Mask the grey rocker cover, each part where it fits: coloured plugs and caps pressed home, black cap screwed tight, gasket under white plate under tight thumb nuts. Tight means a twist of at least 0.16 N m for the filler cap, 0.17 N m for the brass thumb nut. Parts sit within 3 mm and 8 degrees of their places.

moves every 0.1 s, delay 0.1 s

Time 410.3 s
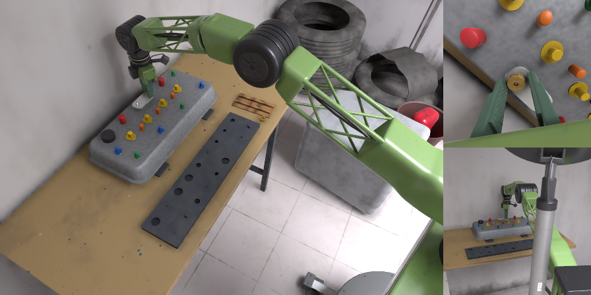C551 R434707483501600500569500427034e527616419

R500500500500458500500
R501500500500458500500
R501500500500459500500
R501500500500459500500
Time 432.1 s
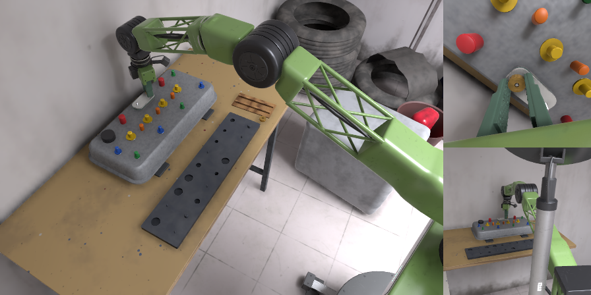C551 R434707483500600500536500407024e527617420

R500498501500543500500
R501499500499541500500
R500499500499535500500
R500499500500527500500
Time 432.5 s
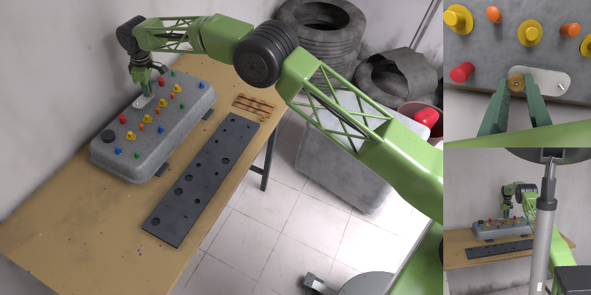C551 R434707483500600500480500402024e527617420

R500499500500516500500
hold
hold
R500499499500501500511
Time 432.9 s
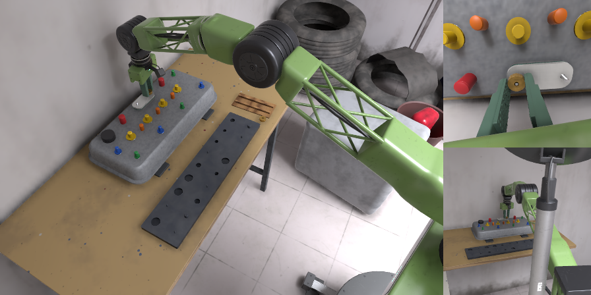C551 R434707483500600500467500405024e527617420

hold
hold
hold
hold
hold
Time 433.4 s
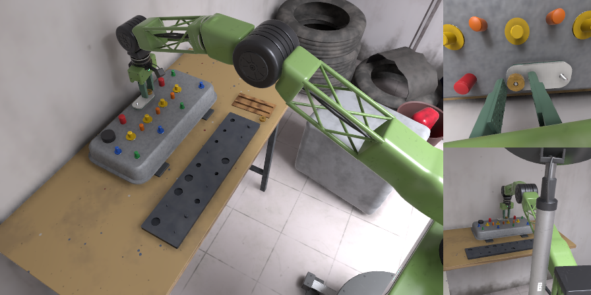C551 R434707483500600500467500406035e527617420

R500494501
R503488500500499500500
R513481499500495500500
R525480498500490500500
R540488497500484500500
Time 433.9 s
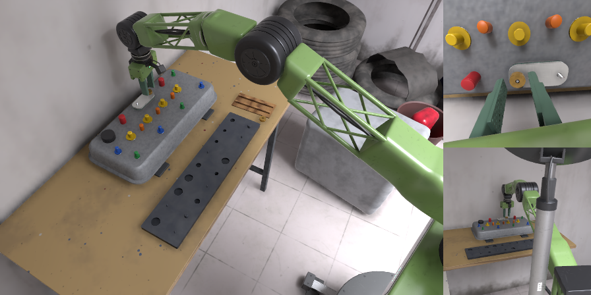C551 R437702483500600500472500404035e531607419

R551500496500479500500
R556507495500474500500
R558509496500471499500
R558510495500469499500
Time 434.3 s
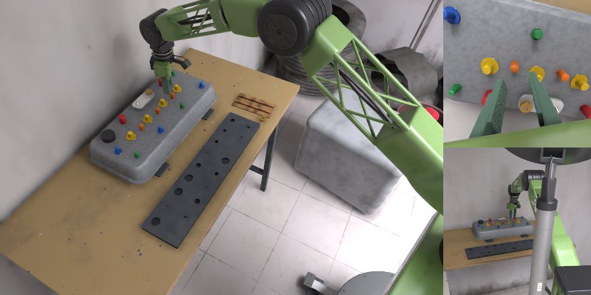C551 R459702481499600500505500400035e544587418

R557510495499467499500
R556510496499466500500
R555510496500466500500
R555509496500466499500
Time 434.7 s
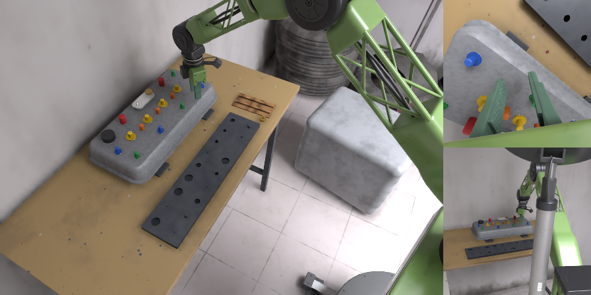C551 R483706480499600500551500414035e556574419

R554509495500466499500
R556510496499467499500
R557509496499468500500
R557510496500469500500
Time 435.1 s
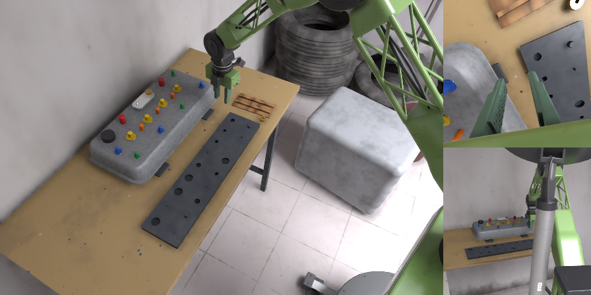C551 R507710478500600500586500449035e568565421

R557511495500470499500
R553511495500475499500
R546512497500480500500
R534514497500485500500
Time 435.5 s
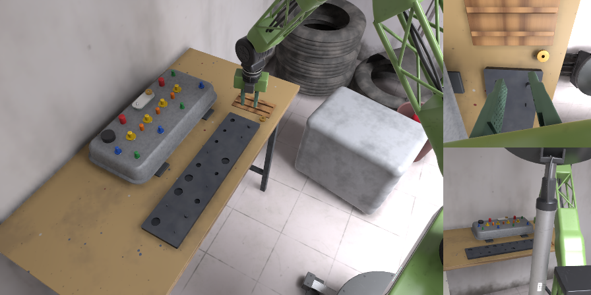C551 R530715476500600500599500486035e578560423

R524517498500490499500
R513516499499494499500
R506512500499497499500
R501506500500499500500
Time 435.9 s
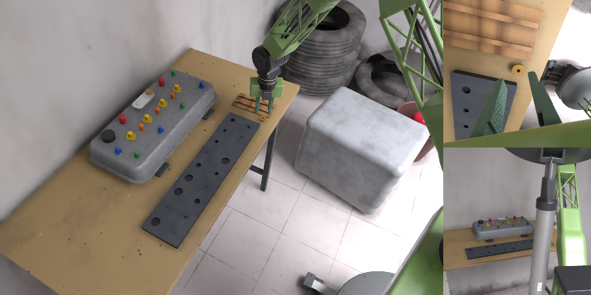C551 R539722475500600499600500500035e579562427

hold
R500499500
hold
R500501500
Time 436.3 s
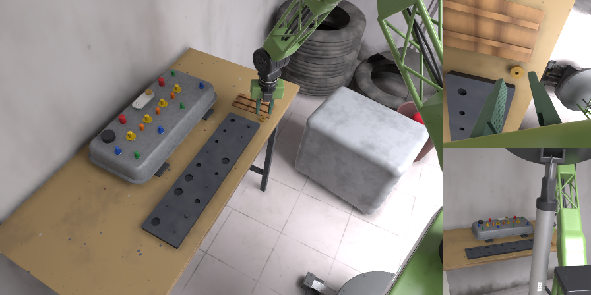C551 R539723475500600500600500501035e579562427

R500507500
R500514501
R500518501
R500518500
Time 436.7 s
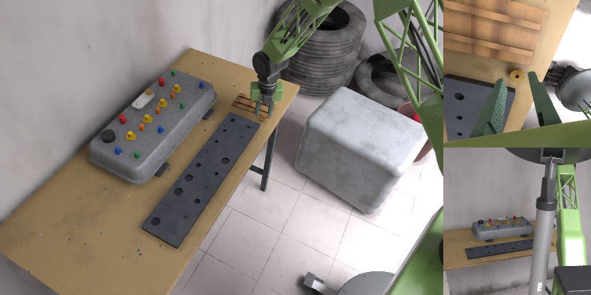C551 R539727475500600499600500501035e577565429

R500514500501500500500
R500510500
hold
R500502500
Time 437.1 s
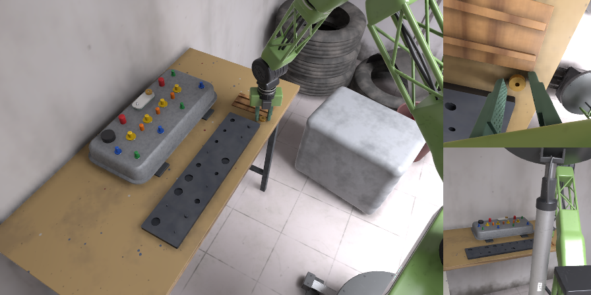C551 R539732475500600500600500501035e576568431

R500500500500500500479
hold
hold
hold
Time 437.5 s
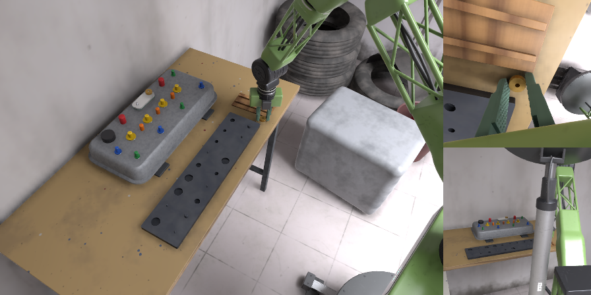C551 R539732475500600500600500501024e576568431

hold
hold
hold
hold
R500493500
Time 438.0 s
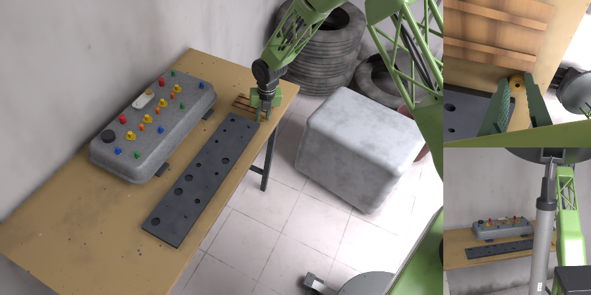C551 R539732475500600500600500501024e576568431

R500485500500498500500
R496473500500491500500
R490464499499483500500
R479459498499474500500
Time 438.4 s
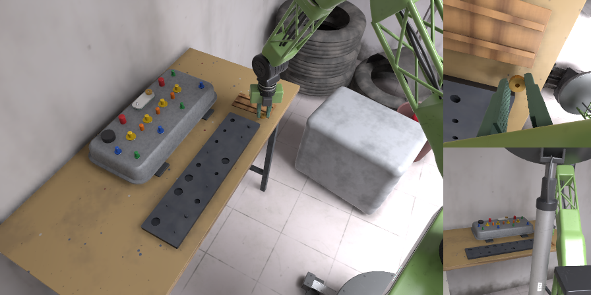C551 R538724475500600500600500510024e578562426

R469461499500467500500
R462469498500464500500
R461477497500464500500
R461484498500465500500
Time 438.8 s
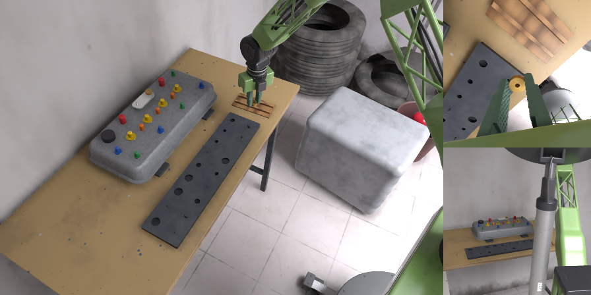C551 R525709474500600500584500555024e575558419

R462488498500465500500
R462491498500464500500
R463493498500464500500
R464494498499464500500
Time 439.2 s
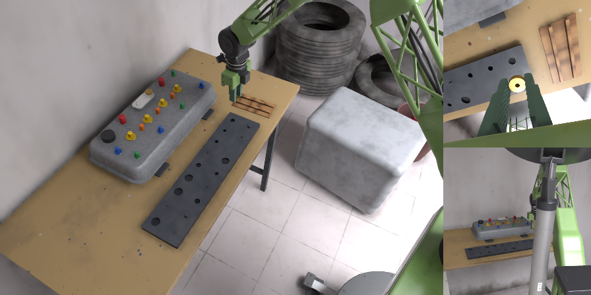C551 R508704473501600500544500590024e568561415

R465495498499465501500
R465496497500465501500
R465497497500464501500
R465496498500464500500
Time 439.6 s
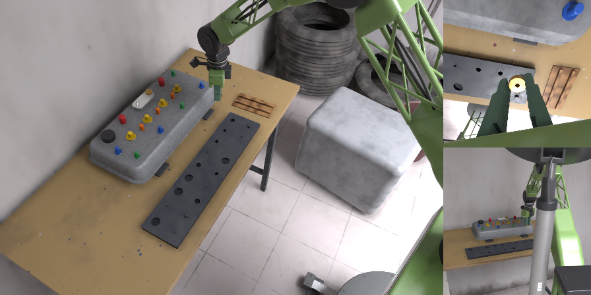C551 R493702472501600499493501600024e560566414

R465496499500464500500
R465497498500464501500
R466497498500465501500
R465496497500465501500
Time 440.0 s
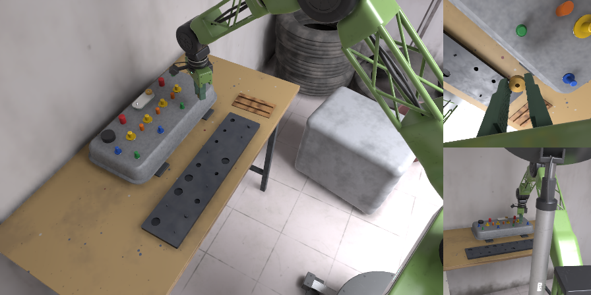C551 R478700472501600499443501582024e552573413

R464496497500464500500
R463496498500464500500
R462496498500464501500
R461496498500464501500
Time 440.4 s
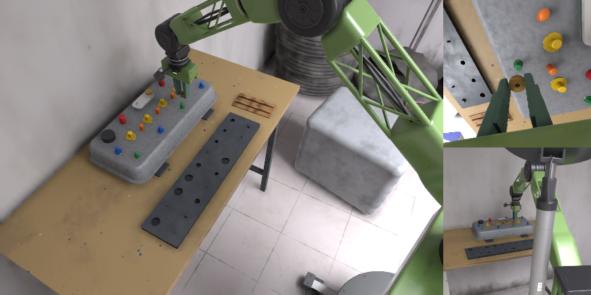C551 R463698470501600499409501542024e544581411

R460495498500465500500
R456495497500465500500
R454496497500465501500
R454498497499467501500
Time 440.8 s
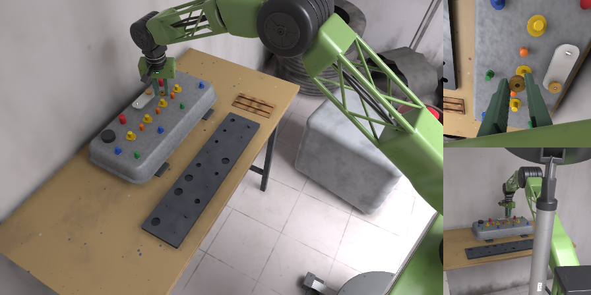C551 R445696469501600500400501490024e533594411

R456501497500471501500
R465508498500478501500
R476513498500485500500
R487514500500492500500
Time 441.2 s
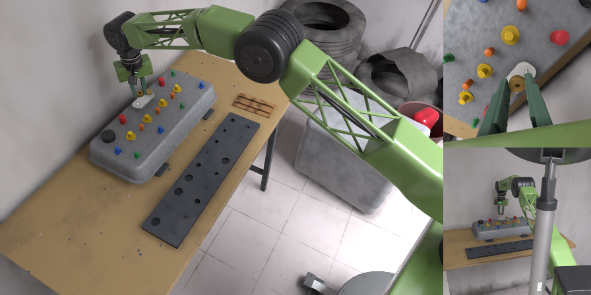C551 R428697468501600499411500454024e524611411

R495511500500497500500
R500504500500499501500
hold
hold
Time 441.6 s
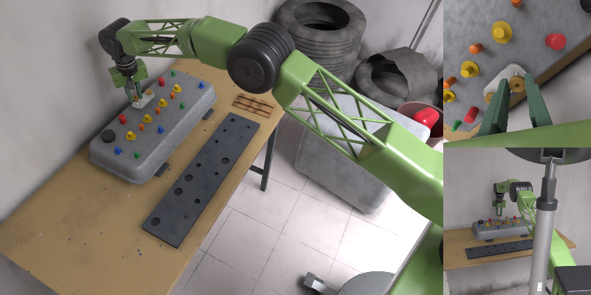C551 R426701468500600499414500449024e523613411

hold
R501500500
R501502500
R501503500
R501505500
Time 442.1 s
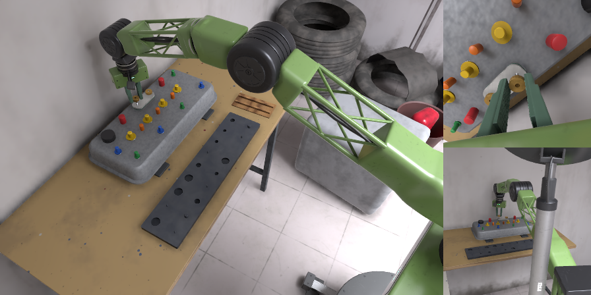C551 R426702468500600499414500449024e523613411

R501505500
R500506500
R500506500
R500506500
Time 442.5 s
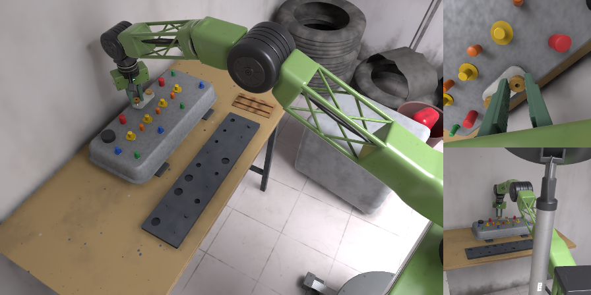C551 R426704468500600499414500449024e523613411

R500506500
R501506500
R501505500
hold
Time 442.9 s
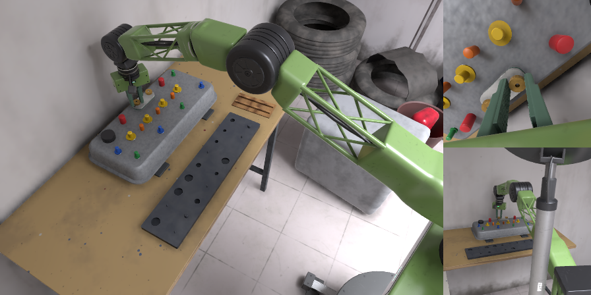C551 R426706468500600499414500449024e522614411

R500500500
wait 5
R501500501500509500500
R501500500500520500500
R500500500500530500500
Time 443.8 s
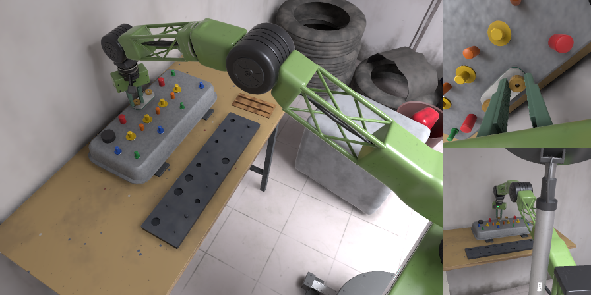C551 R426706468500600499410499457024e523613411

R500500500500537500500
R500500500500541500500
R500500501500542500500
R500500501500542500500
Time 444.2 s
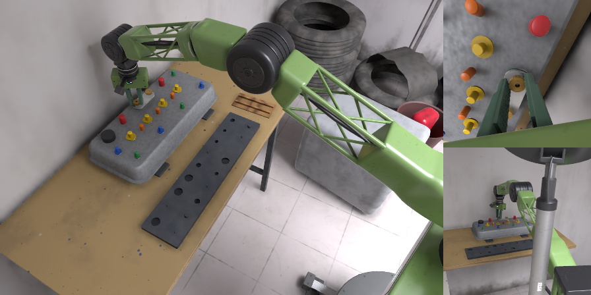C551 R426706468499600499401499510024e523613411

R501500501500541500500
R501500501500541500500
R501500501500542500500
R501500501500542500500
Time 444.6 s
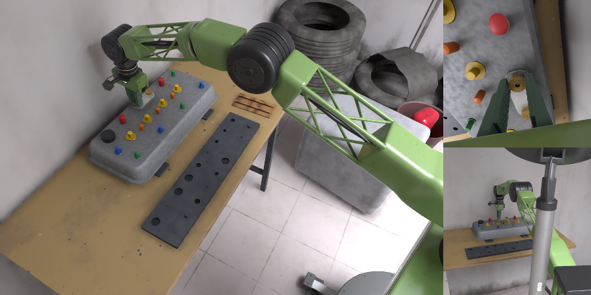C551 R426706468499600500424499565024e523613411

R501500501500541500500
R501500501500541500500
R501500501500542500500
R501500501500542500500
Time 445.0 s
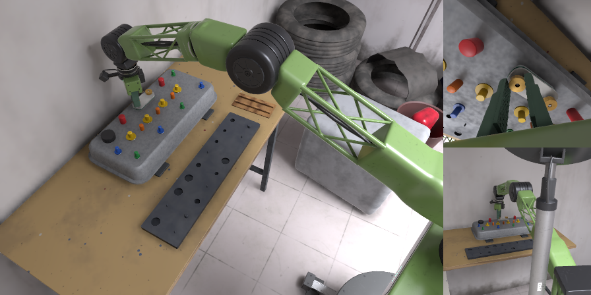C551 R426706468499600500475500597024e522614411

R501500501500541500500
R501500501500541500500
R502500501500542500500
R502500501500542500500
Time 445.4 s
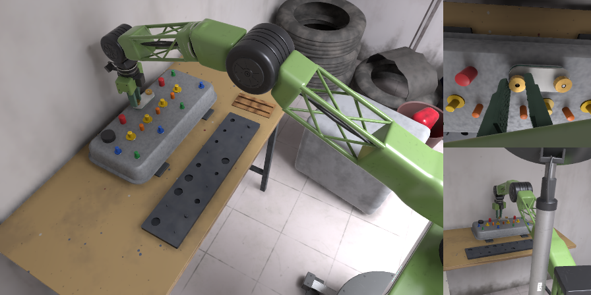C551 R426706469499600501535500594024e522614411

R502500501500541500500
R502500500500541499500
R502500500500542499500
R502500500500542500500
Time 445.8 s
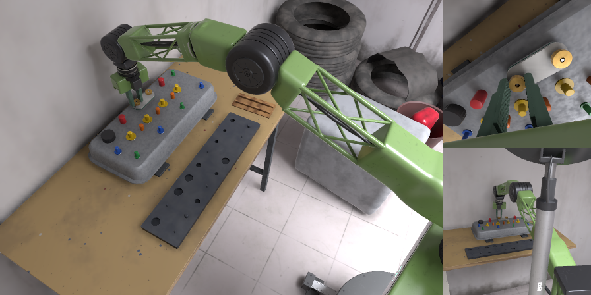C551 R426706469500600501583500556024e522614411

R502500500500541500500
R502500500500541500500
R502500500500542500500
R502500500500542500500
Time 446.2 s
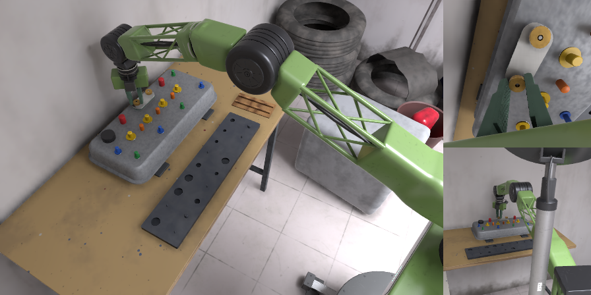C551 R426706469500600501600500499024e522614411

R501500500500541500500
R501500500500541500500
R501500500500542500500
R501500500500541500500
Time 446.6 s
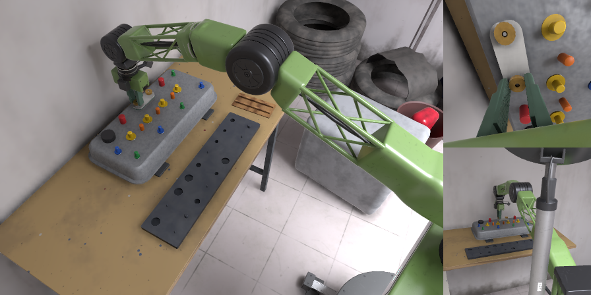C551 R426706469501600501581500441024e522614411

R501500500500541500500
R501500499500541500500
R501500499500541500500
R501500500500541500500
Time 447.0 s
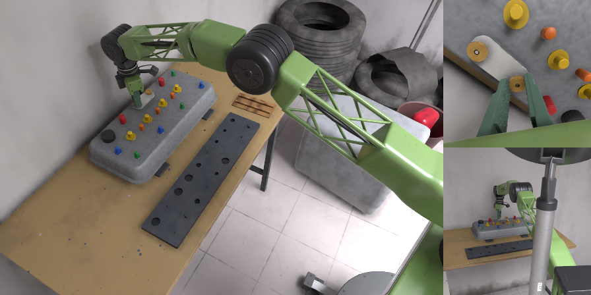C551 R427706469501600500533500406024e522614411

R501499500500540500500
R500499500500534500500
R500499500500526500500
R500499500500514500500
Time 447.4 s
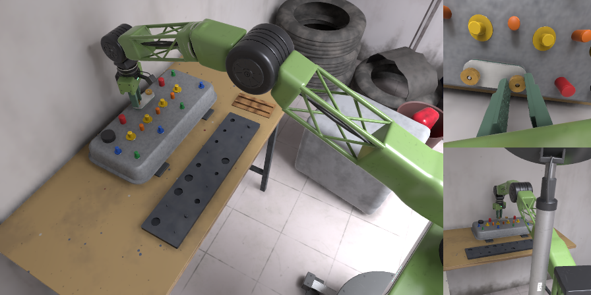C551 R427706468501600499480500402024e522614411

hold
hold
R501500501500491500510
R501500501500480500500
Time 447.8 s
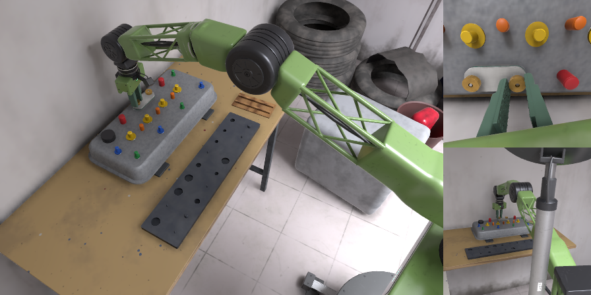C551 R427706468501600499474500404024e522614411

R501500501500469500500
R500500500500462500500
R499500500500459500500
R499500500500459500500
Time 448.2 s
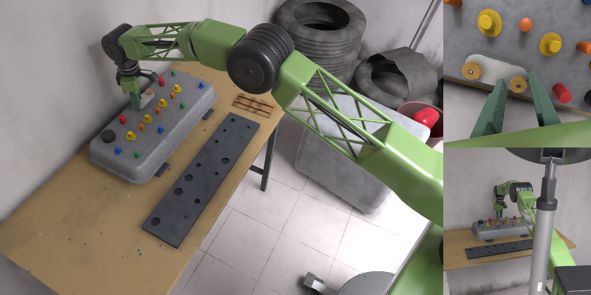C551 R427706469501600500521500402034e522614411

R500500500500459500500
R500500500500459500500
R500500501500459500500
R499501501500458500500
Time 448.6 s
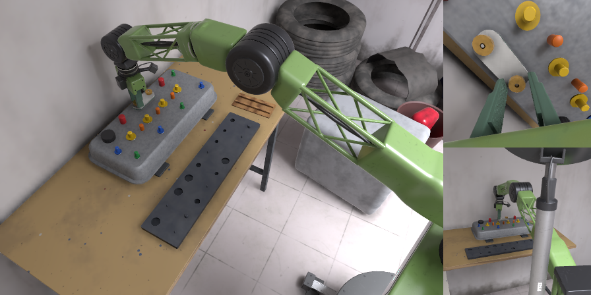C551 R427706469501600500573500432034e522614411

R500500500500458500500
R500500500500459500500
R500500500500459500500
R499500500500459500500
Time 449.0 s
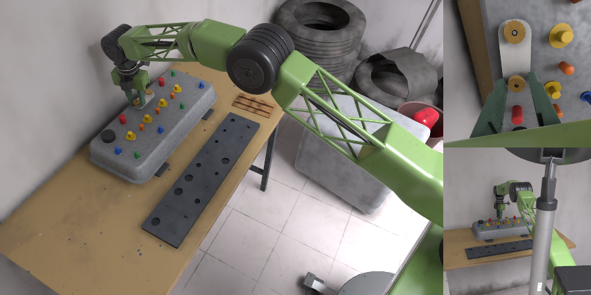C551 R427706469500600501599500486034e522614411

R499500500500459500500
R500500500500459500500
R500501500500458500500
R500500500500458500500
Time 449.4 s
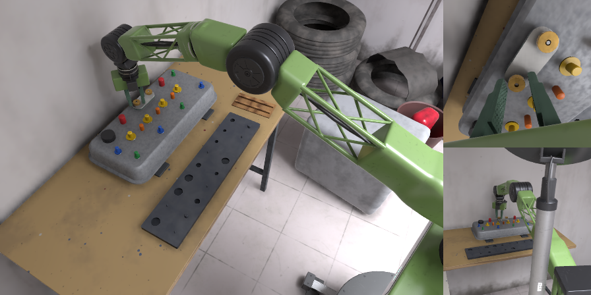C551 R426706469500600501589500546034e523613411

R499500499500459500500
R499500499500459500500
R500500499500459500500
R500500500500459500500
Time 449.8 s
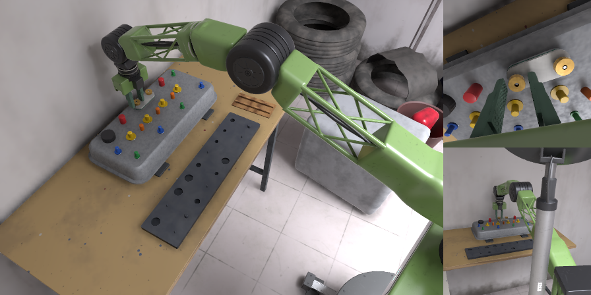C551 R426706468499600501546500589034e523613411

R500500500500459500500
R500500500500458499500
R500500500500458500500
R500501499500459500500
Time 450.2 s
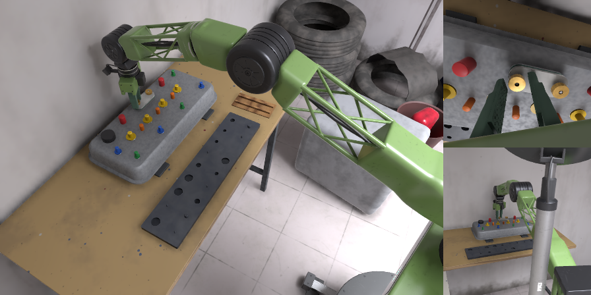C551 R426706468500600500486500599034e523614411

R501500499500459500500
R500500499500459500500
R500500500500459500500
R500500500500459500500
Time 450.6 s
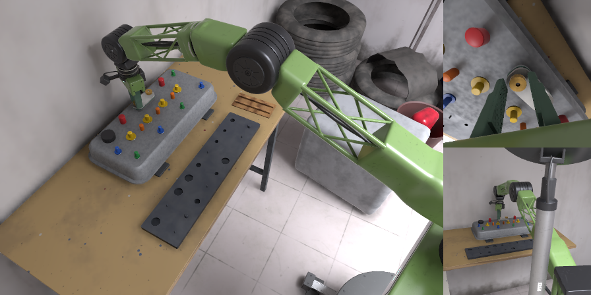C551 R426706468499600500432500573034e523613411

R500500500500458500500
R501500500500458500500
R501500500500459500500
R501500500500460500480
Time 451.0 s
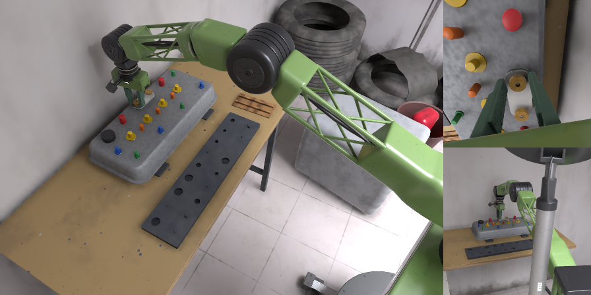C551 R426706468500600499402500520034e523614411

R500500500500466500500
R500500500500475500500
R500500500500486500500
R501500500500497500500
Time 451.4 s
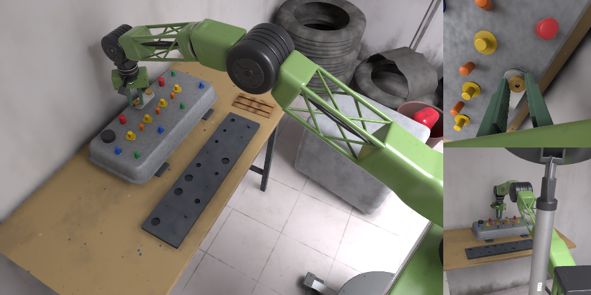C551 R426706468500600499403500476024e522614411

R501500500500509500500
R501500500500520500500
R501500500500531500500
R501500500500538500500
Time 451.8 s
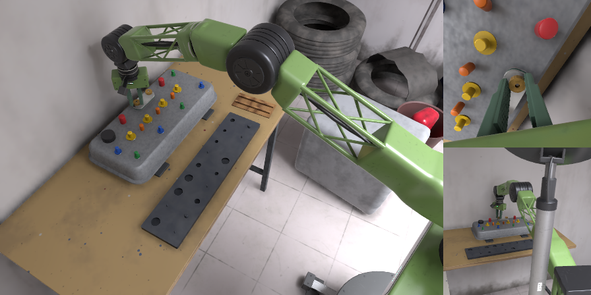C551 R426706468500600499400499493023e523614411

R501500500500542500500
R501500500500543500500
R501499500500543500500
R501499501500542500500
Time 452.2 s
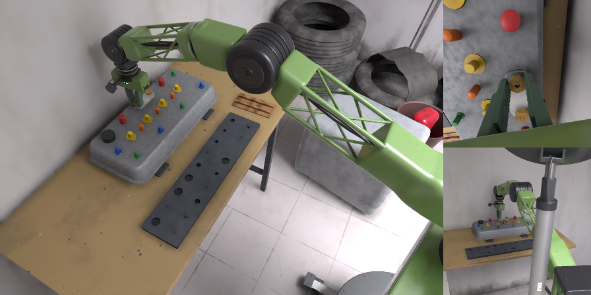C551 R426706468499600500414500551023e523614411

R501499501500542500500
R501499501500543500500
R501499501500543500500
R501499501500543500500
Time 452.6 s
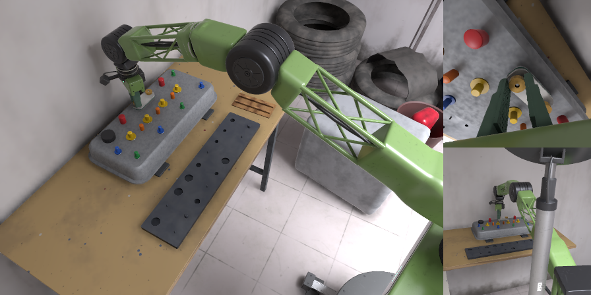C551 R426706468499600500458500591023e522614411

R501499501500543500500
R501499501500543500500
R501499501500543500500
R501499501500543500500
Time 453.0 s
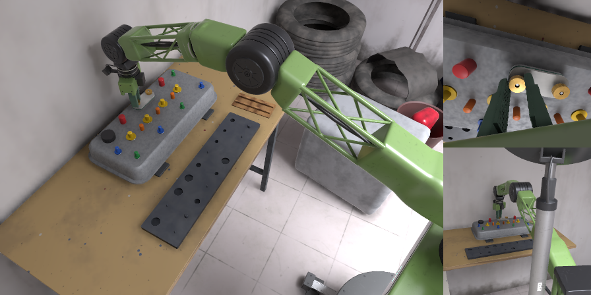C551 R426706468499600500518500598023e522614411

R501499501500543500500
R501499501500543500500
R501499501500542500500
R502499501500542500500
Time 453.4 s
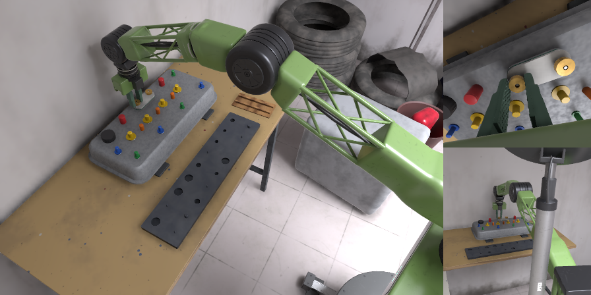C551 R426706469500600501572500570023e522614411

R502499501500543500500
R502499501500543500500
R502499501500543500500
R502499500500543499500
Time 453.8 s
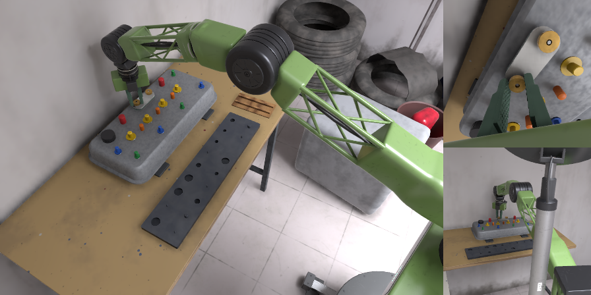C551 R426706469500600501599500516023e522614411

R502499500500543500500
R502499500500543500500
R502499501500542499500
R502499500500542499500
